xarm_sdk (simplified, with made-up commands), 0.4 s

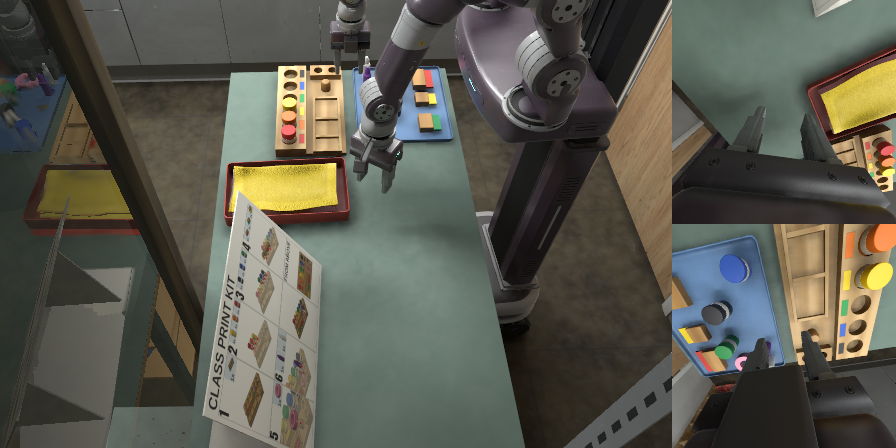R 384 -190 131, 1 1 -100, 100 -7 1, 48. L 379 222 170, -1 0 -100, 78 -63 -1, 50. Base. Camera 539 1010 1120, -6 -58 -81, -99 10 0
right.set_servo_cartesian([384.4, -189.6, 130.6, 179.2, -0.5, 86.3])
right.set_gripper_position(435)
left.set_servo_cartesian([378.5, 221.9, 170.4, -179.5, 0.3, 50.8])
left.set_gripper_position(456)
base.move(0.0, 0.0, 0.0)

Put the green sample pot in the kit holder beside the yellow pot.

right.set_servo_cartesian([313.1, -207.7, 126.6, 179.6, -0.4, 86.3])
left.set_servo_cartesian([378.7, 222.0, 170.4, -179.5, 0.3, 50.8])
base.move(0.1, 0.1, 0.0)
